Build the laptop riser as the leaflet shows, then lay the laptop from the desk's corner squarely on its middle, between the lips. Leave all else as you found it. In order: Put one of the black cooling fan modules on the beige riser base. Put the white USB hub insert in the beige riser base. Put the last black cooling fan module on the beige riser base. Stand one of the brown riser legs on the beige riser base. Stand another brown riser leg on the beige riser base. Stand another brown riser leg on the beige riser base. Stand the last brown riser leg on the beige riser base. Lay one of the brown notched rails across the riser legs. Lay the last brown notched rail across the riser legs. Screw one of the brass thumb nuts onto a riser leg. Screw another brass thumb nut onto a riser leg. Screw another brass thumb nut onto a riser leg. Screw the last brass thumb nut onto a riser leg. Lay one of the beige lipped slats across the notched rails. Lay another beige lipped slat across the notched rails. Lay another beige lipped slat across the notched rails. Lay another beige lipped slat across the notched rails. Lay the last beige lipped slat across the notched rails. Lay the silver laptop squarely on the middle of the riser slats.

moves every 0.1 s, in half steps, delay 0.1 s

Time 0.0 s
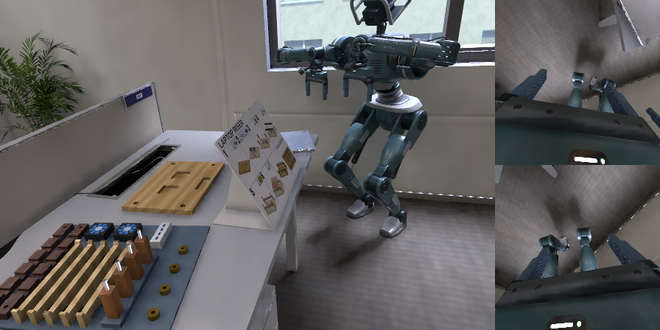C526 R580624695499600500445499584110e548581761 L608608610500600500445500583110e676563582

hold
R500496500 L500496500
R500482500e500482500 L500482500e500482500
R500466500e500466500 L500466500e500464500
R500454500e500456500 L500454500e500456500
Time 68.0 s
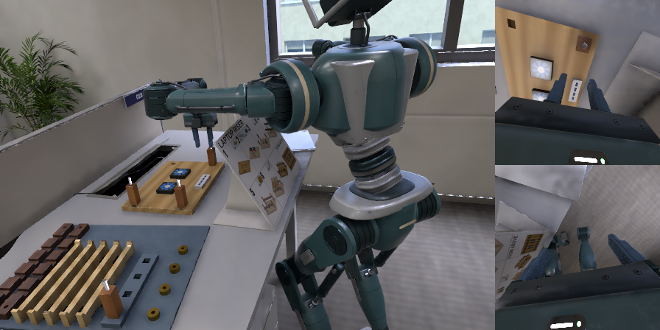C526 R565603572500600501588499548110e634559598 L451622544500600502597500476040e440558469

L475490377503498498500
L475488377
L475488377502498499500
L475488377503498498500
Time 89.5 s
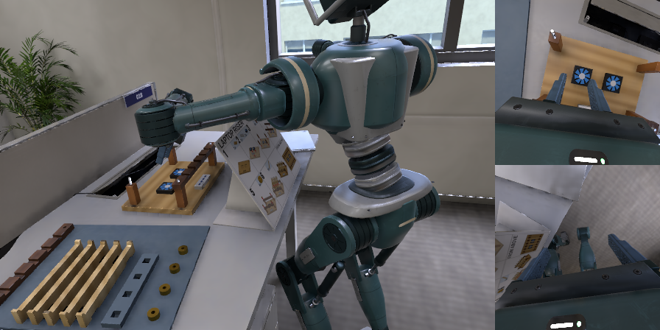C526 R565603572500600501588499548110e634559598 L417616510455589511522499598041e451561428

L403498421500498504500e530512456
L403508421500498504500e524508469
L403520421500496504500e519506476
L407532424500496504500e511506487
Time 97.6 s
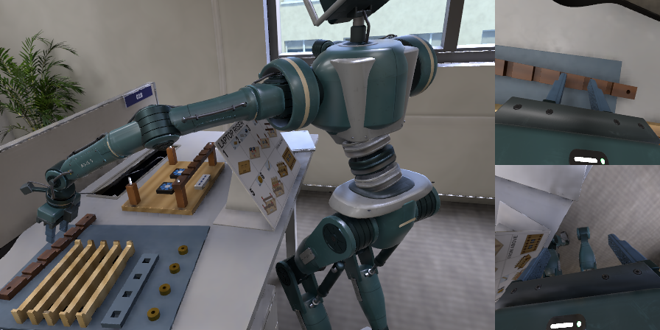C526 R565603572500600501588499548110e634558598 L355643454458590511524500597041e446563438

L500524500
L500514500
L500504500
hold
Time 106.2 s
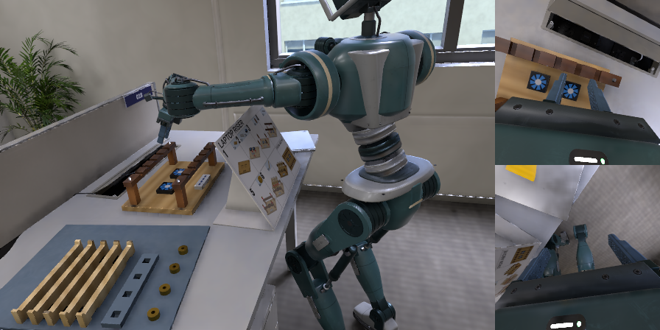C526 R571603592500600501583499556110e637558623 L416613550457590507516500599041e456557473

B504497506
B513500516
B524500531
B529499537
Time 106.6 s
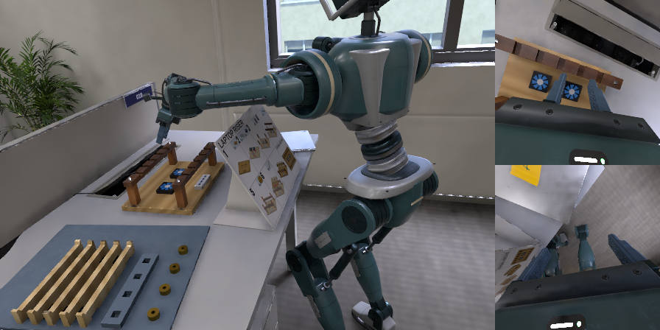C526 R567602595500600501581499559110e634558629 L413612547457590506512499599041e457557473

B524498530
hold
L502496499
hold
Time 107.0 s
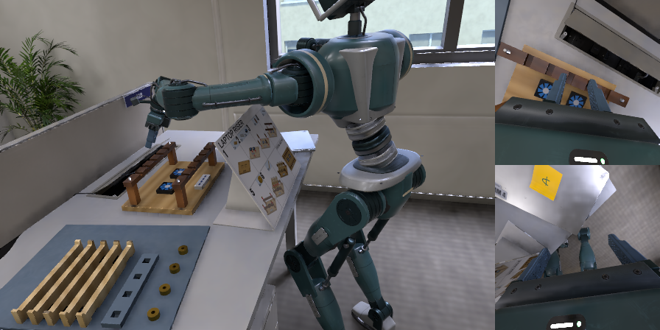C526 R556603600500600501577499564110e618559640 L407613542457590502505499600041e455557470

hold
hold
hold
L502496499
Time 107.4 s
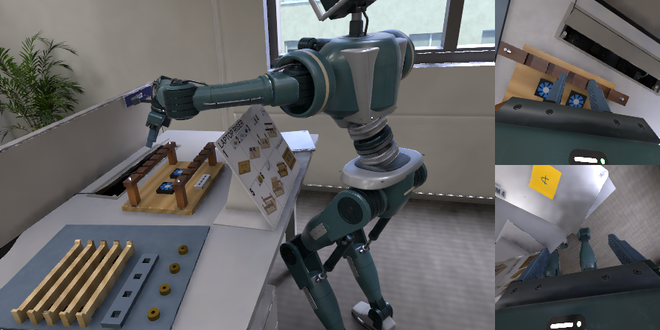C526 R557603600500600501577499564110e619558639 L407613542457590503505499600041e455557470

L501478497
L505462488501496497500
L518468454502488495500
L529484417501480490500
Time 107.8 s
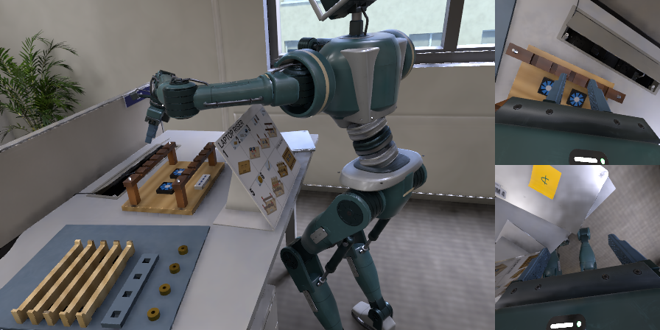C526 R557603600500600501577499564110e619558640 L409607538458591501501499600041e457556466

L537506394502474487500
L542526383503470485500
L547534378503468485500
L547534378503468485500
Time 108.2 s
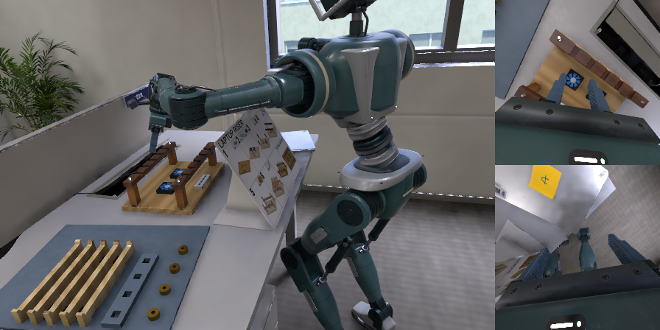C526 R556603600500600501577499564110e619559640 L416610516467594496482498598041e462558452

L545532379503470485500
L545532379503470485500e570508424
Re498502501 L546534381503470485500e575512429
L546534381504470486500e583514435
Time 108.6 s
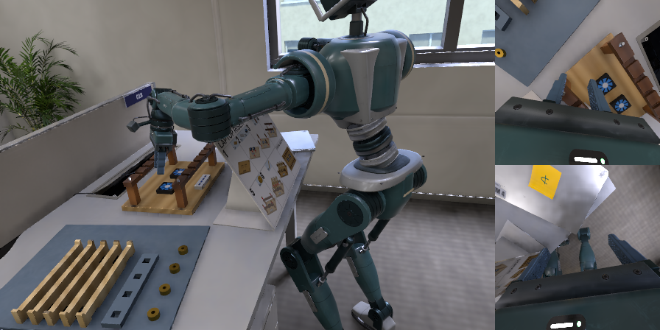C526 R557603600500600501577499564110e619559640 L427618486481598492456499590041e481560429

L545536383507468487500
L543542384508468486500
L543548384508470486500
L543548389508472489500e582510466
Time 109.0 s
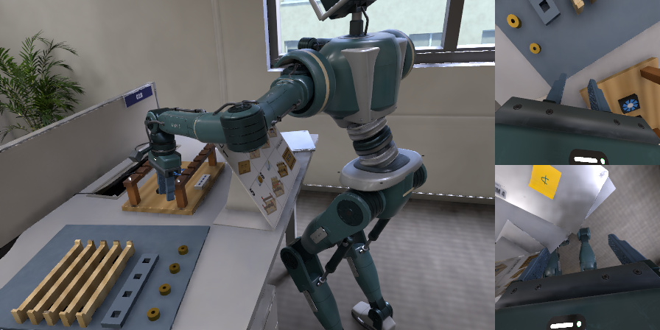C526 R556603600500600501577499564110e619558640 L437627460492600495436499577041e499561418

L539544401509474491500
L533540415507478492500
L524530436503484494500
L517520456503488496500
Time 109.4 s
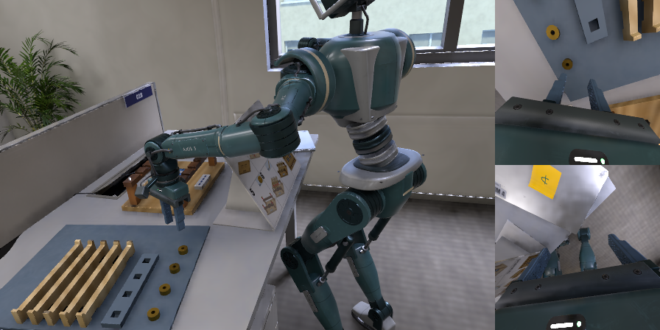C526 R556603600500600501577499564110e619558640 L444635441499600499424500565041e511562413

L508510477
hold
hold
hold
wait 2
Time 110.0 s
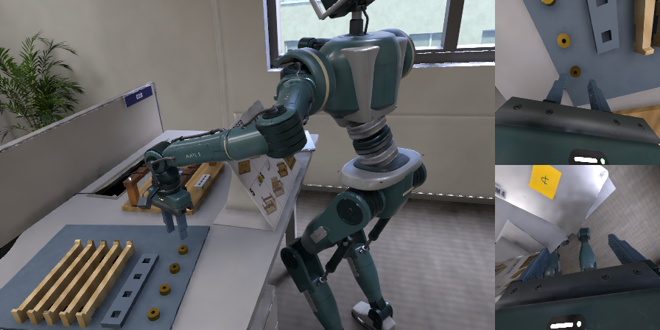C526 R556603600500600501577499564110e619558640 L445637438500600500423500563041e513563413

hold
L503514501
L505532502500498500500
L505546502e498516501
L505552502502498499500
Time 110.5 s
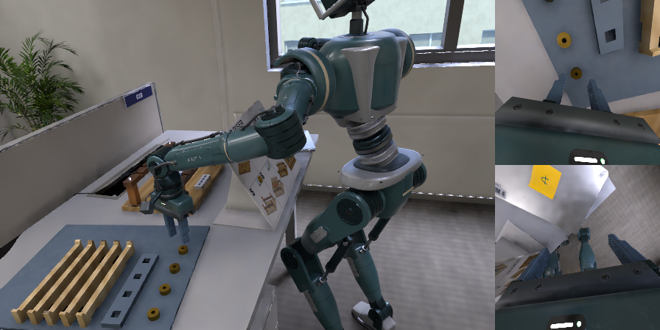C526 R557603600500600501577499564110e619558640 L446643439500600500422500563041e512564413

L503544501
L502532499500500500474
L500516500
L500504500
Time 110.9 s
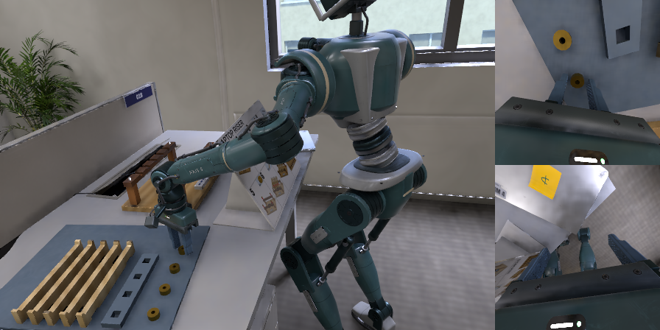C526 R556603600500600501577499564110e619558640 L447650439500600500422500562028e511566414

L500500500
hold
hold
L500496500
L499478503
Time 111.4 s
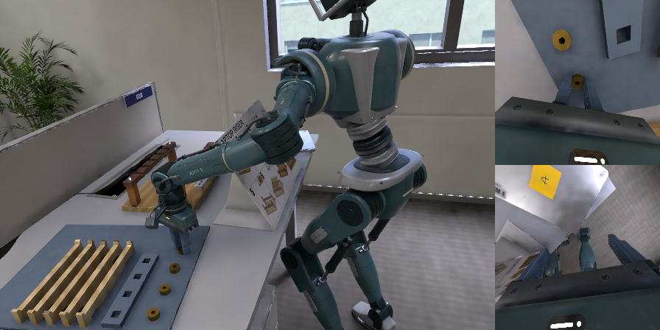C526 R556603600500600501577499564110e619558640 L447650439500600500422500562024e511566414

L499456510500498500500
L494440535500490500500e496490500
L486432565500484500500e478494505
L481436593500478500500e455496514
